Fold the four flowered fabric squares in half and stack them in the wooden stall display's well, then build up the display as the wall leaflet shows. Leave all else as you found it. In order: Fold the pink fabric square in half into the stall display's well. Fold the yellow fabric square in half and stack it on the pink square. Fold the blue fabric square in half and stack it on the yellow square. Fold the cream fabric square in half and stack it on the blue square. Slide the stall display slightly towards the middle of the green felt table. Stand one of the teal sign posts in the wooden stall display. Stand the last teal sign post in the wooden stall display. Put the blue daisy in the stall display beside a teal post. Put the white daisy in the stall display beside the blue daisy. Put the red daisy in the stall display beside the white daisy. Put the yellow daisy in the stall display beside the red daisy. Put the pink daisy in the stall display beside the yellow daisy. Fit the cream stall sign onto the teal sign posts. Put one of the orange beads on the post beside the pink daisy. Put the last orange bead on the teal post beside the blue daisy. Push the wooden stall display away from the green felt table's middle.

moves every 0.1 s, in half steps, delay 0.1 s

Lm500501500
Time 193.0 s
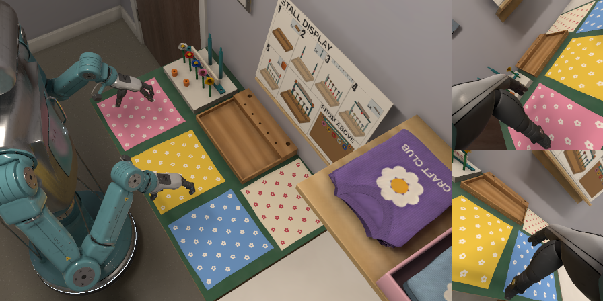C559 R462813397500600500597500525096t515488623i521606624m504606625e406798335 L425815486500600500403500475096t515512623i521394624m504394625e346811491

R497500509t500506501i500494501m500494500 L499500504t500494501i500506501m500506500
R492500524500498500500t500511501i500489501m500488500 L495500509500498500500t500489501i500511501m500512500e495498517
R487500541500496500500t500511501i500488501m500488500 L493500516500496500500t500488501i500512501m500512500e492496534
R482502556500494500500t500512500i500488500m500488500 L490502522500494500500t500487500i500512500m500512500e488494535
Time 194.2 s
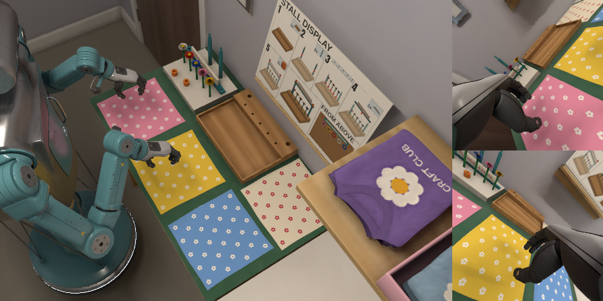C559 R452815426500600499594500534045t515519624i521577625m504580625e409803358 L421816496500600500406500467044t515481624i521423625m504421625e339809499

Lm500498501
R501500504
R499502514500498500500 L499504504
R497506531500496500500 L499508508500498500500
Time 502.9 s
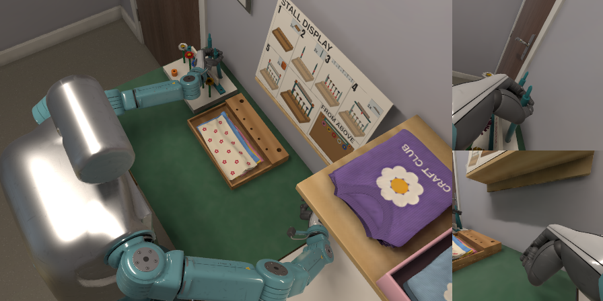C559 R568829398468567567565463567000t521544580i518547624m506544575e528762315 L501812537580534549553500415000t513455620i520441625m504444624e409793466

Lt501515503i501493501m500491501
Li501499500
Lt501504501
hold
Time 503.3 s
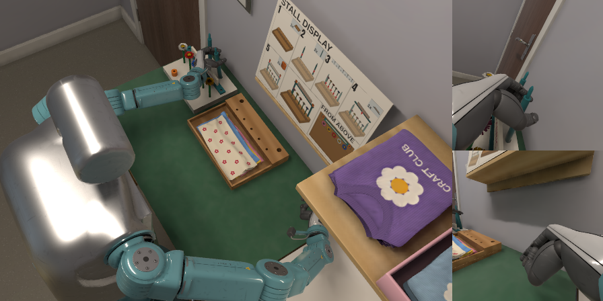C559 R568829398468567567565463567000t521544580i518547624m506544575e528762315 L501812537580534549553500415027t514473624i521431626m503432626e409793466

Lt501500501m501500500
hold
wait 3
L496500499502500498500
L491500497e490510492
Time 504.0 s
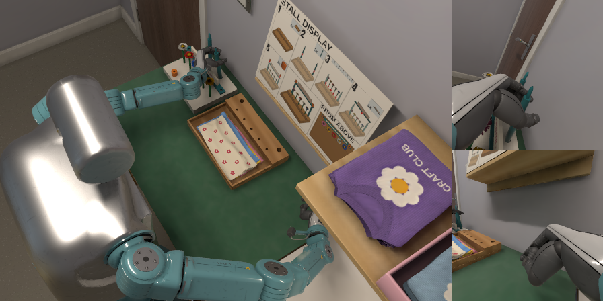C559 R568829398468567567565463567000t521544580i518547624m506544575e528762315 L501812537580534549553500415027t515474625i522432625m504432626e409793466

L489500496503500495500e489514486
L491500495503502493500e489514484
L489498498505502491500e489512486
L489498498505500491500e491512485
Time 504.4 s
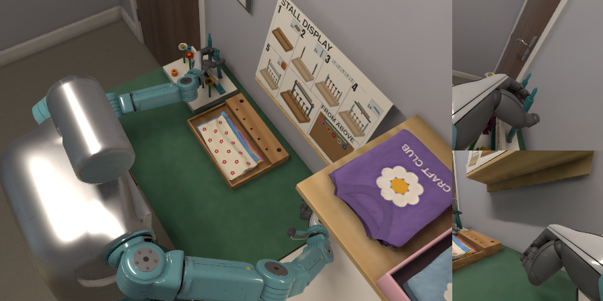C559 R568829398468567567565463567000t521544580i518547624m506544575e528762315 L499812536582530549552500414027t515474625i522432625m504432626e407795464

L489498496505500493500e491514483
L489500496505500493500e493514483
L489500498505500493500e493512485
L491500497505500493500e495510485
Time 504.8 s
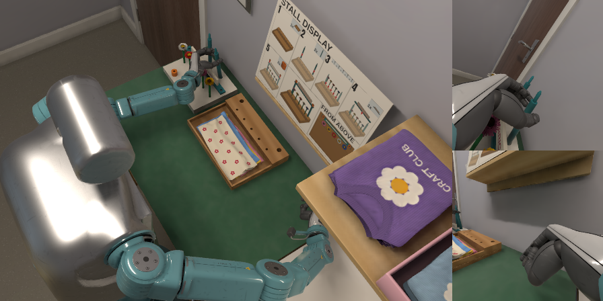C559 R568829398468567567565463567000t521544580i518547624m506544575e528762315 L496811535583523550552500414027t515474625i522432625m504432626e405798461

L493498497503500495500e497510484
L496498499501500496500e500508486
hold
hold
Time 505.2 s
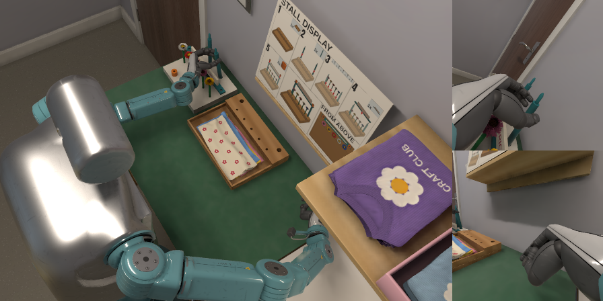C559 R568829398468567567565463567000t521544580i518547624m506544575e528762315 L495811535584520551552500414027t515474625i522432625m504432626e404800458

hold
L500500500t500494500i500505500m500506500
Le505504493
Lt500494500i499506500m500506500
Lt500494500i499506500m500506500
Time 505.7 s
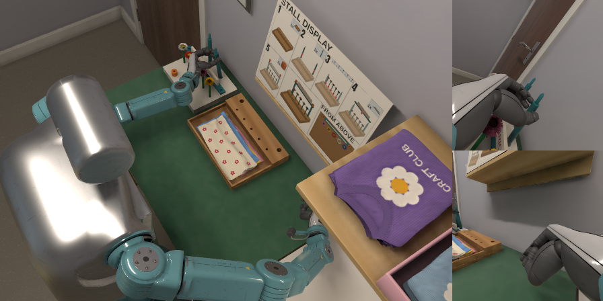C559 R568829398468567567565463567000t521544580i518547624m506544575e528762315 L495811535584519550552499414018t515470625i522436626m504437626e404800457

L500500502t500494500i500506500m500506500
Lt500499500i500506500m500506500
Lt500495498i500503499m500501499
Lt501490497i500504498m500501498
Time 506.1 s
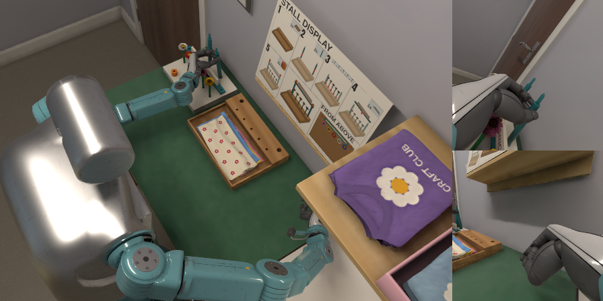C559 R568829398468567567565463567000t521544580i518547624m506544575e528762315 L495811535584519551552499414012t515468626i521441626m504442627e405800457

Lt501487496i500504498m500501498
Li500506498
Li499508498m500504499
hold
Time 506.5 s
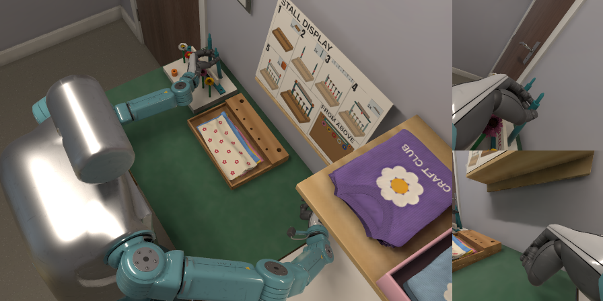C559 R568829398468567567565463567000t521544580i518547624m506544575e528762315 L495811535584519551552499414011t515466624i522440626m504441625e405800457

Li499508497
hold
hold
hold
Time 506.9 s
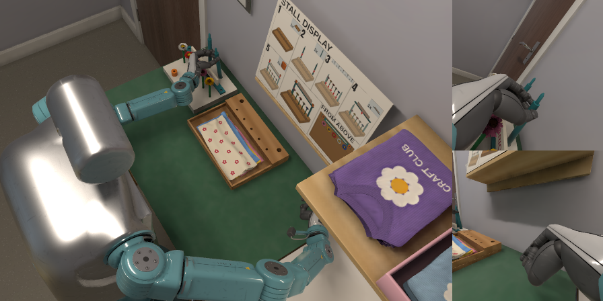C559 R568829398468567567565463567000t521544580i518547624m506544575e528762315 L495811535584519551552499414010t515466625i521440625m504441626e405800457

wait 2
L502500500e507504493
L506500501e514506487
L510500500502500500500e518504487
L513500502e519502491
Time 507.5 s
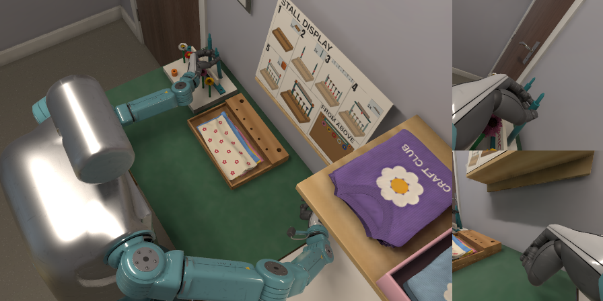C559 R568829398468567567565463567000t521544580i518547624m506544575e528762315 L496811535584519551552499414010t515466625i521440625m504441626e406801455

L513500502
L511500502
L508498501
L506498501
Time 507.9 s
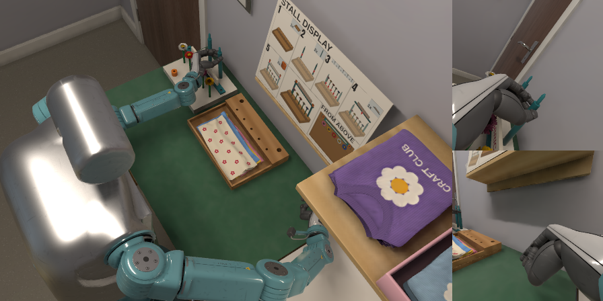C559 R568829398468567567565463567000t521544580i518547624m506544575e528762315 L498811536584519551552500414010t515466625i521440625m504441626e409801454

L504500501
L502500500
hold
hold
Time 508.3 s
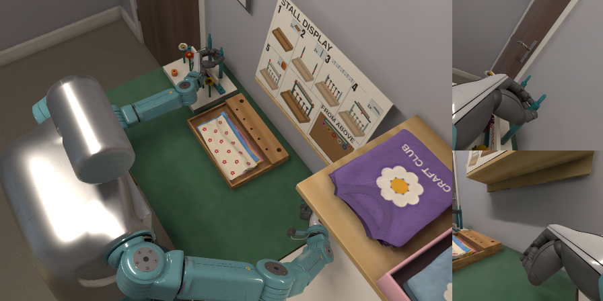C559 R568829398468567567565463567000t521544580i518547624m506544575e528762315 L499811536584519551552500414010t515466625i521440625m504441626e410801454

L500496500t502488496m500504498
L500490500t502485495i499510497m500505498
L500484500t502484495
L500480500
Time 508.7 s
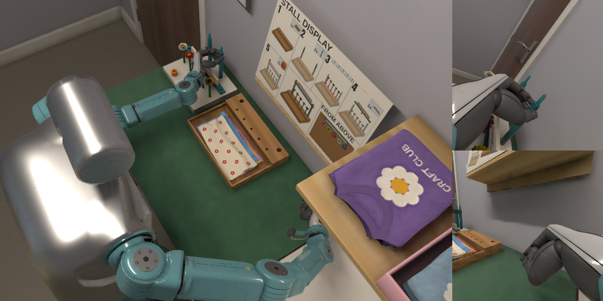C559 R568829398468567567565463567000t521544580i518547624m506544575e528762315 L499810536584519551552500414010t515466624i521441625m504441625e410801454

L500474500
L500470500
L498472500500498500500
L500474500
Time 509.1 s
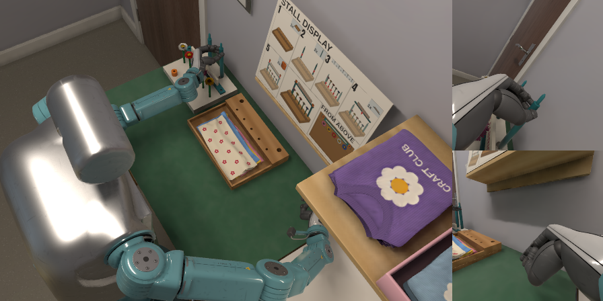C559 R568829398468567567565463567000t521544580i518547624m506544575e528762315 L499805536584519551552500414010t514466624i520440626m504441626e410800455

L500478500
L500484500
L500488500
L500490500
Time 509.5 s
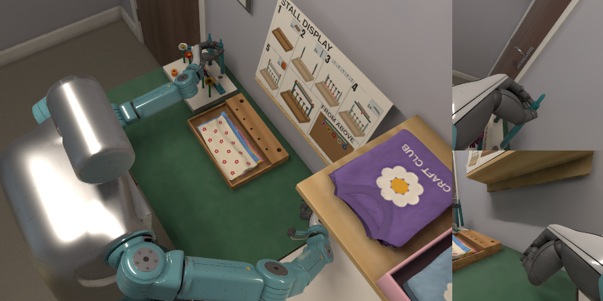C559 R568829398468567567565463567000t521544580i518547624m506544575e528762315 L499800536584519552552500415010t514466624i520440626m504441626e410800455

hold
hold
hold
L503498495
L508496488500502500500
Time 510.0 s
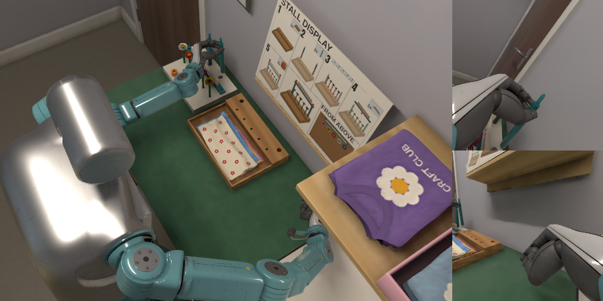C559 R568829398468567567565463567000t521544580i518547624m506544575e528762315 L499799536584519552552500415010t514466624i520440626m504441626e410800456

L515494479500504500500
L517494471500504500500
L522494464500506502500e503502493
L527494457500506502500e505502491
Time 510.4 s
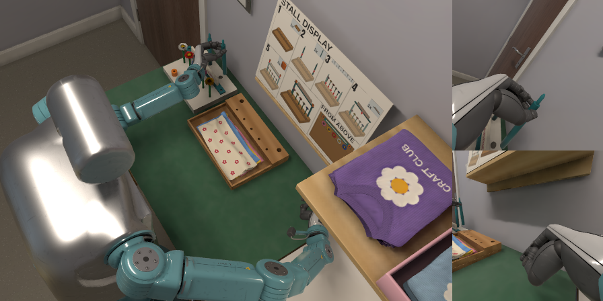C559 R568829398468567567565463567000t521544580i518547624m506544575e528762315 L501798532585519550551500414010t514466624i520440626m504441626e410801454

L530492450500506500500e510506486
L535496443500508500500e515508479
L538498438500508502500e516508477
L538498438500508502500e518506476
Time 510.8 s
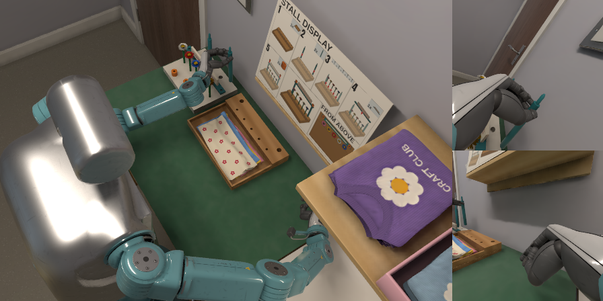C559 R568829398468567567565464567000t521544580i518547624m506544575e528762315 L508797521587520546547501411010t514466624i520440626m504441626e412802451

L536498439500508500500i500511496m500506497e518504474
L536498441500506500500e520504474
L538500438500506502500e520504474
L538500438500506502500m501505498e520504476
